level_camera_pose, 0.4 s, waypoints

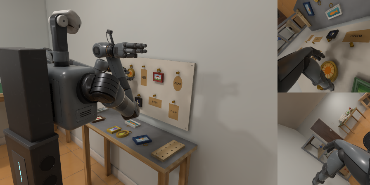R 16 25 859, 100 0 8, 8 0 -100, 96, tips 17 -10 123, 29 104 124, 6 104 124, -13 40 66. L -76 232 1390, 71 2 71, -58 -55 60, 90, tips 17 6 124, 28 -99 125, 6 -102 124, -13 -40 66. Base. Camera 596, 1 26 96, 100 -2 0
R504506465600500508508500400096t500500500i500500500m500500500r500500500 L481558597571502571442445560090t500500500i500500500m500500500r500500500 B500500500

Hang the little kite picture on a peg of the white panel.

L476566588566518573438458566066t500487501i499510500m500512501r500499499
